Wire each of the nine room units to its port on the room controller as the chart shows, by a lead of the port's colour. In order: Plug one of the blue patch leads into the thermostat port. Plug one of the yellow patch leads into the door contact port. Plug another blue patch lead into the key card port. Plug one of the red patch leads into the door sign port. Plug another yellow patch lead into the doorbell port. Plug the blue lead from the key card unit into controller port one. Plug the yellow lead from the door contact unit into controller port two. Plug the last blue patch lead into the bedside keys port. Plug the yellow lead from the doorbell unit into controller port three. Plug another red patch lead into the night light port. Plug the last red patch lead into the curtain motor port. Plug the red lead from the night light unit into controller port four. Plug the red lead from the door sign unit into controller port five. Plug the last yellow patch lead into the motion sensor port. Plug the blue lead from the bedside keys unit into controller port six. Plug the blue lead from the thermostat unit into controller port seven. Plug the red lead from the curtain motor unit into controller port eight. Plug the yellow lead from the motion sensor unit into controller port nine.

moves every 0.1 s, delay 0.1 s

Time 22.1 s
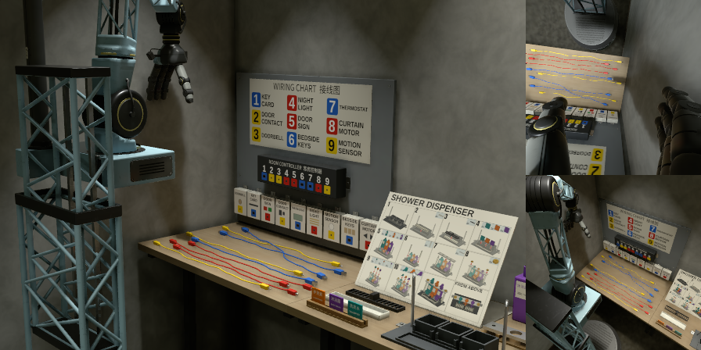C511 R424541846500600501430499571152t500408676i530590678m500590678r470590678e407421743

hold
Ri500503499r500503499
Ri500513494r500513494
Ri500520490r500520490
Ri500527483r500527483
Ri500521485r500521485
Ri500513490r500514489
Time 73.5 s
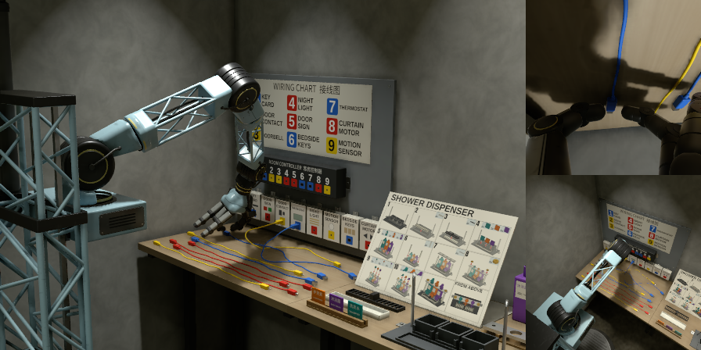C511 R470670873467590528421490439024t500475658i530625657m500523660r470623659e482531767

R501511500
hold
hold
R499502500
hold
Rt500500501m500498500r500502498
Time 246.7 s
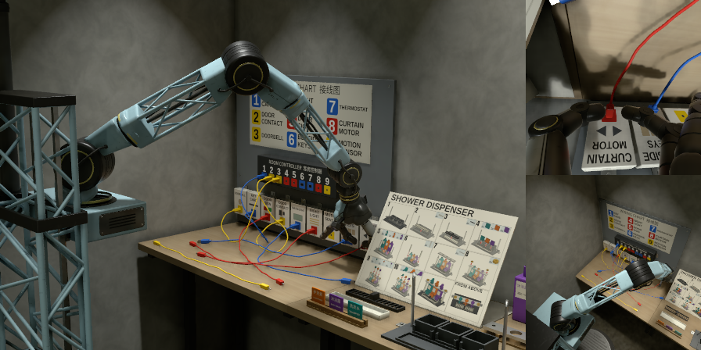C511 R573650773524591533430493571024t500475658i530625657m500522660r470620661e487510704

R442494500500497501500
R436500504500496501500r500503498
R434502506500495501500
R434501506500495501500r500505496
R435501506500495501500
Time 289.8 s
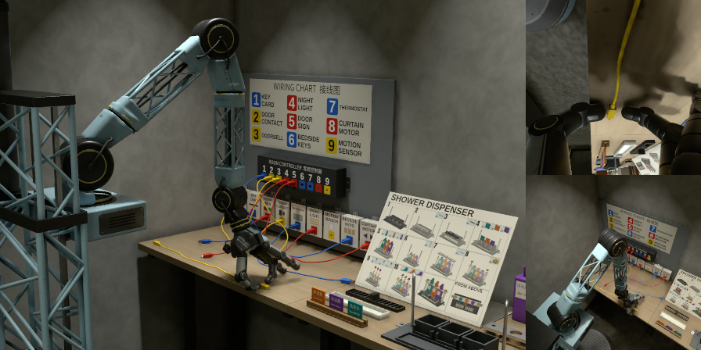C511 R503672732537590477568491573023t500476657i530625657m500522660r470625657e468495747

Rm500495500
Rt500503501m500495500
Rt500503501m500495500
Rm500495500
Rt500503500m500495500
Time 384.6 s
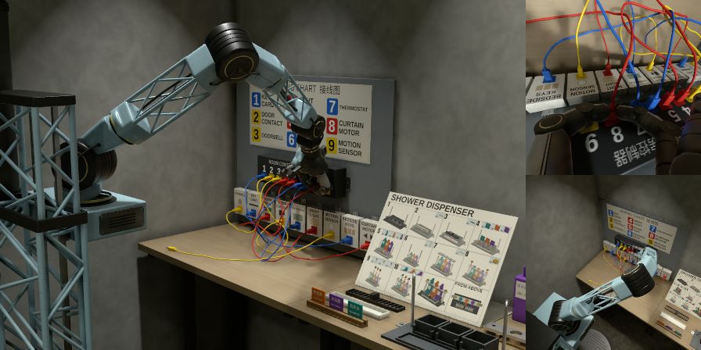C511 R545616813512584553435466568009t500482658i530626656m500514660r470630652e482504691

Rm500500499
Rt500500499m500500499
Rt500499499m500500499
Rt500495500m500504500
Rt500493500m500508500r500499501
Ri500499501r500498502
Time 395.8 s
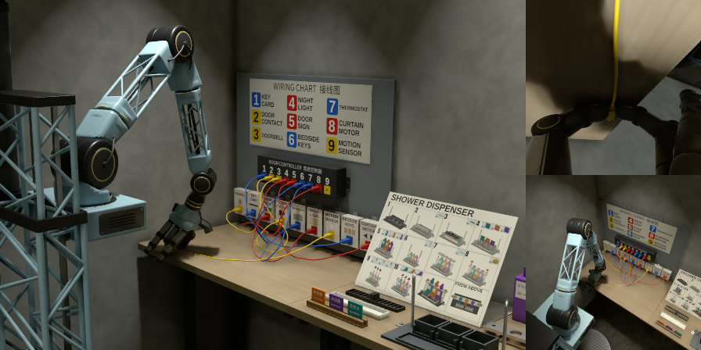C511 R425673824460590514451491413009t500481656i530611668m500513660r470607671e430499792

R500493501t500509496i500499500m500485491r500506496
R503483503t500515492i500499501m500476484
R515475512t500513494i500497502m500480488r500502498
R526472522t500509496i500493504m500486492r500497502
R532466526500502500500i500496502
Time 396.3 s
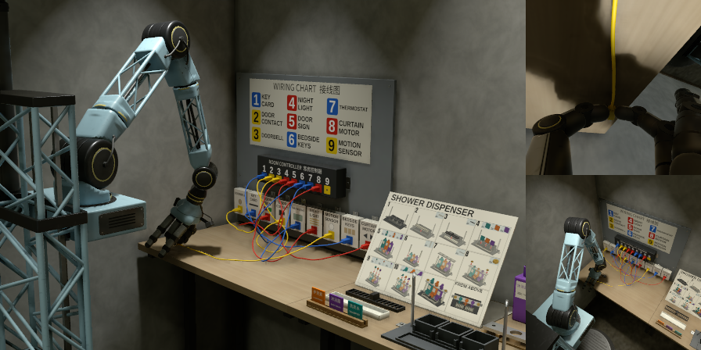C511 R429665827460590514451491414007t500482657i530606671m500512659r470610669e426494790

R530457521499505500500t500510495i500497501m500483490r500495503
R520445508499510501500t500512493i500497501m500481488r500497501
R508439496499514501500t500514492i500496502m500478486r500498501
R502436487499516502500t500515491i500495502m500476484r500496502
R502437484498517502500t500516491m500475483r500494503
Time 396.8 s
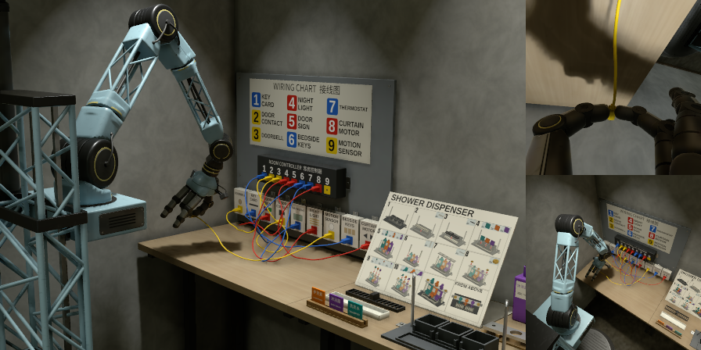C511 R439638832461590519437489423006t500482657i530599675m500512659r470605672e415477776

R510445482498520503500i500496501r500495502
R520454480498522503500r500496502
R531466479498523503500r500496502
R537476480498523503500
R542485481499523503500
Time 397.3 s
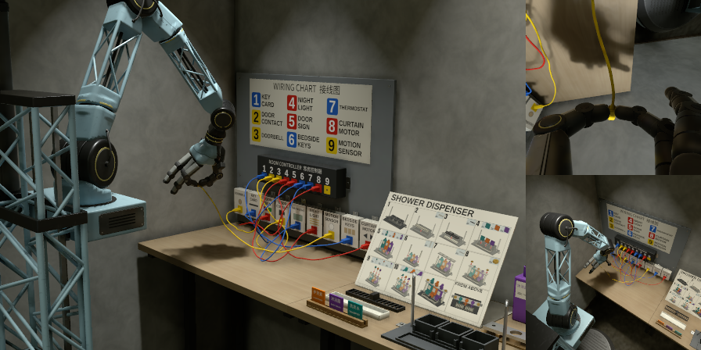C511 R450613822467589530413484453006t500482657i530594676m500512659r470597675e408465757

R546491480499523503500
R549495480500523503500
R551499481500523503500
R552503481500523503500
R554505481500523503500
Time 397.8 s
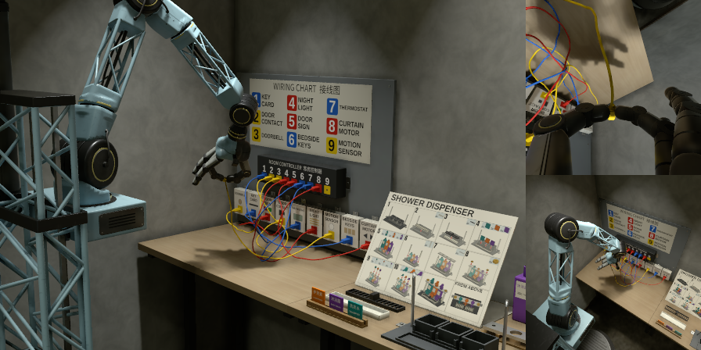C511 R475609812477588542403477494006t500482657i530594676m500512659r470596676e416467756

R555506480500523503500
R555507480501523502500
R555508480501524502500
R556508480501524502500
R556508481502523502500
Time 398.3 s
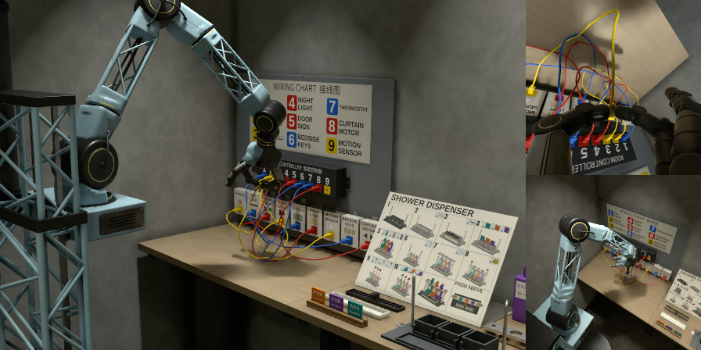C511 R508613801493586550413470539006t500482657i530594676m500512659r470596676e430474759

R556508481502523501500
R551507483502522501500
R545505487502519501500t500516490r500498500
R535503495501512500500
R523502502501506499500
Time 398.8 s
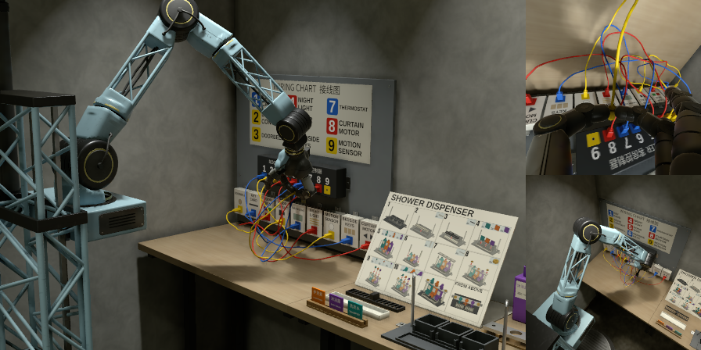C511 R534617793507585552432466565006t500483657i530594676m500512659r470594676e442482762

R511500505
R503500503500501499500t500515491m500476485
Rt500512493i500497502m500481489r500498501
Rt500508495i500495503m500486493r500495502
Rt500507496i500497502m500489494r500497502
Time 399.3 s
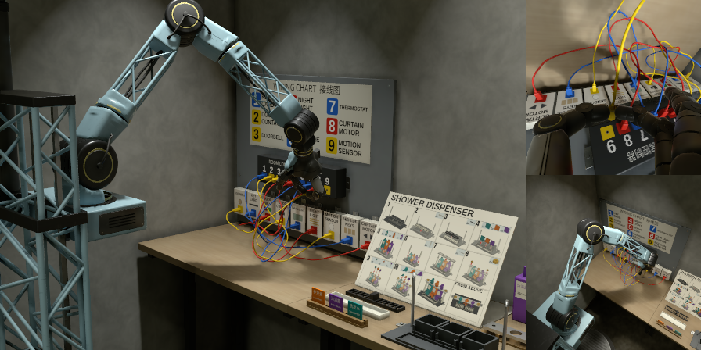C511 R537617795509585553433466566006t500482657i530593677m500512660r470593677e443483762

Ri500508497r500507497
Ri500517491m500489494r500517491
Ri500517491r500517491
Ri500516490r500516490
Ri500516489r500516489
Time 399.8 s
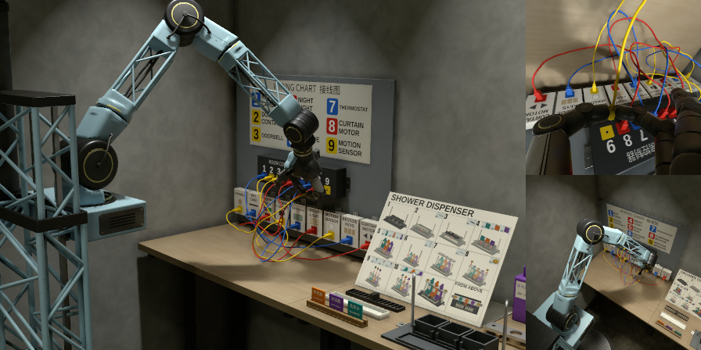C511 R537617795510585553433466566007t500482657i530607670m500512660r470607669e443483762

Ri500515488r500513490
Ri500512490r500509493
Rr500506495
hold
hold
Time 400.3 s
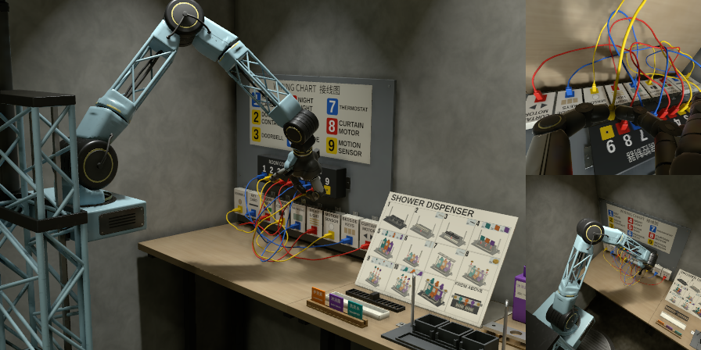C511 R537617795510585553433466566007t500482657i530626656m500512660r470624657e443483762

R506500504
R512500509500501500500
R515500512499501501500
R515499513499501501500
R516499513
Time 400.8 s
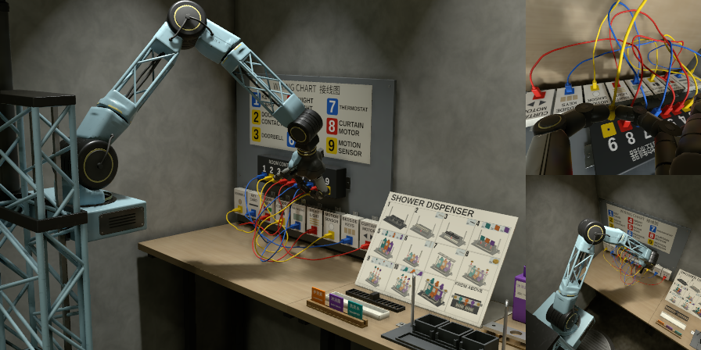C511 R542617798509585552434466567007t500482657i530627655m500512660r470624657e446486765

R515499513500502500500
R512500509
R507500506
R505500504501501498500
R502500502502502498500
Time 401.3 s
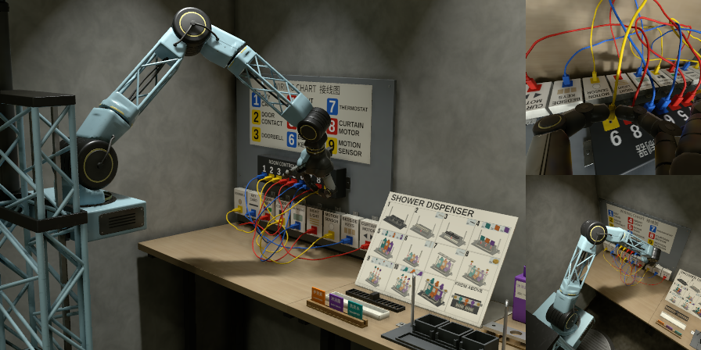C511 R548617804510585551436466569007t500482657i530627655m500512660r470625657e448489768

R501499502500501500500
R502498502498500502500
R503499502499498502500
R504501501500497500500
R504501502501498499500
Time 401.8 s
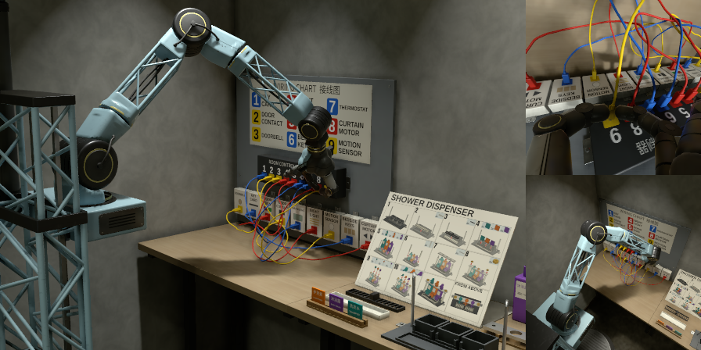C511 R549616804509585551436466569007t500482657i530627655m500512660r470625657e449490768

R502501503500500499500
R501501502500501500500
hold
hold
hold
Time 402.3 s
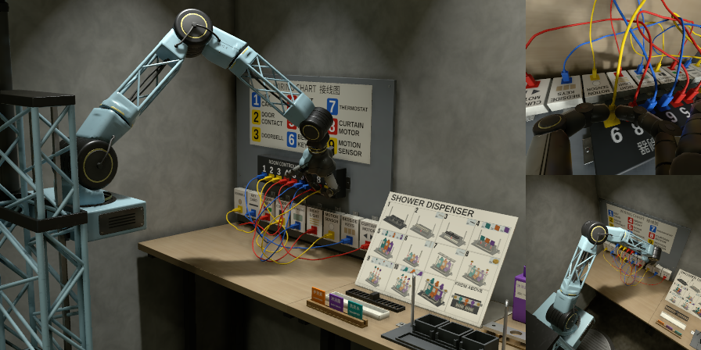C511 R549616805510585552435466568007t500482656i530627655m500512660r470625657e449490768

R502501502
R503502503
R503501504
R503501504
R504502505
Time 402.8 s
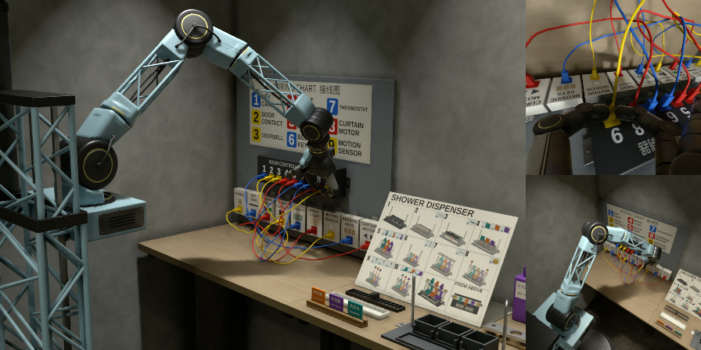C511 R550616805510585552435466568007t500482656i530627655m500513659r470625657e449491768

R504502505
R505501505
R505501506r500501499
R505503506r500499501
R505502506r500496504
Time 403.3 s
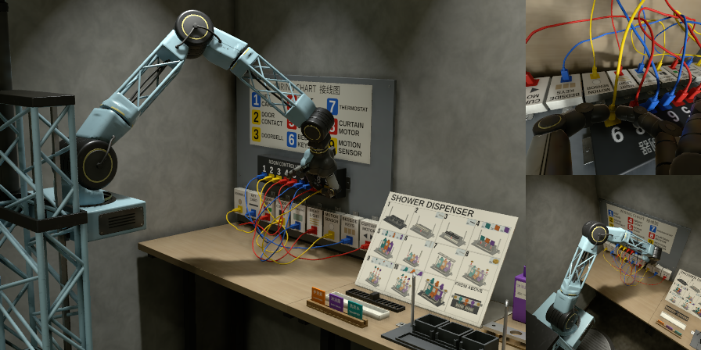C511 R551617805510585552434466568007t500483656i530627655m500513659r470626655e450492769

Rr500495505
R504501506r500495505
hold
R503501505r500497503
R503501504
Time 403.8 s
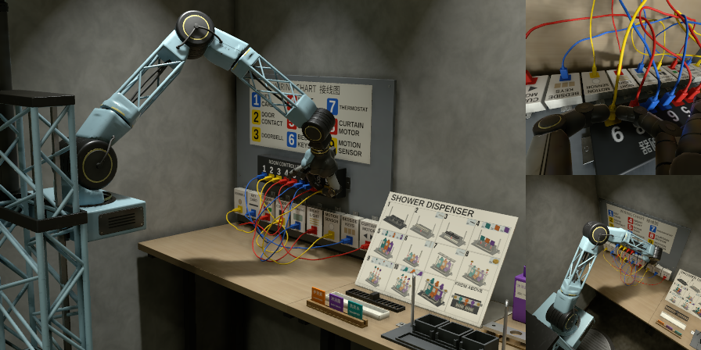C511 R551617806510584553434466567007t500483656i530627655m500513659r470625657e450492768

R502500503
R501500502
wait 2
Rt500504498m500494497r500502498
Rt500500499m500499500r500500501
Rt500499500m500501500
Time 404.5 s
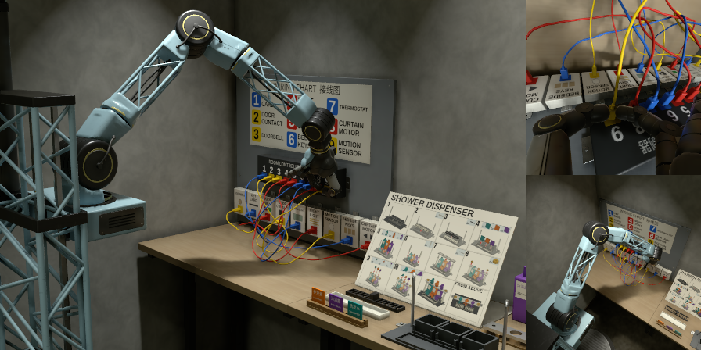C511 R551616806510585552434466567009t500482656i530627655m500514660r470625657e450491768

Rt500499500
Rt500499500
Rt500498500m500501500
Rt500494500m500505499
Rt500493501i500499501m500508500
R501500502t500496501r500499501
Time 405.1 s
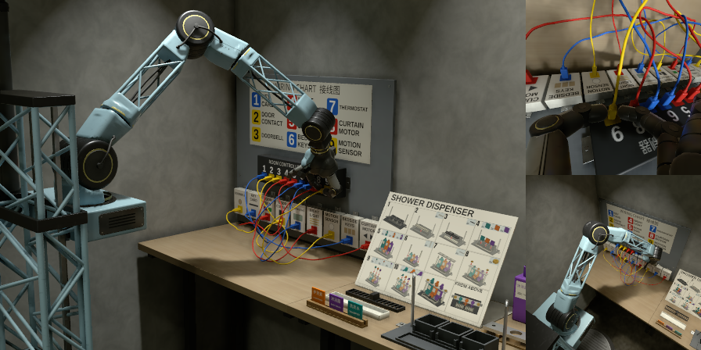C511 R551617806510585553434466567019t500477656i530626655m500519659r470625657e450492768

Rt500499501m500503500
Ri500499501r500500499
Rr500501499
Rt500500501m500500501r500499500
Rr500499501
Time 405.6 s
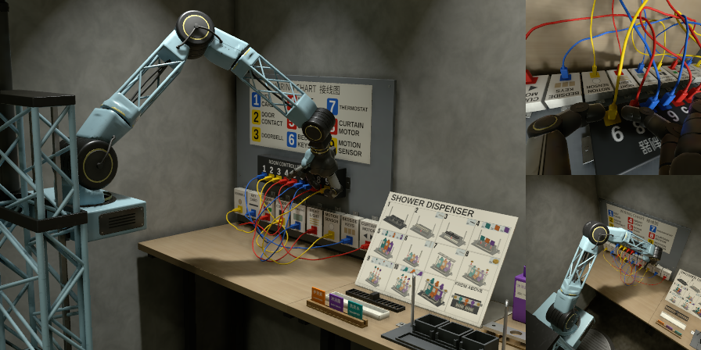C511 R551617806510585552434466567024t500475658i530625657m500522660r470625656e450492768

hold
R500499501r500498502
R499499501
hold
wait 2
R497495496
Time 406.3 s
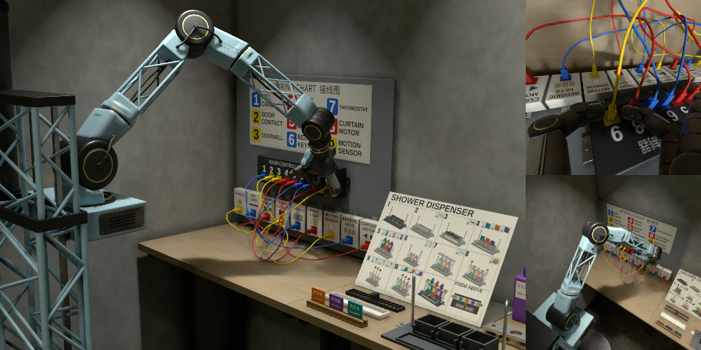C511 R551616806510585552434466567024t500475658i530625657m500522660r470624657e450491768

R492489490499502500500
R484482484499502496500
R478477482499502491500r500501499
R475476485498503486500
R475478489498503482500
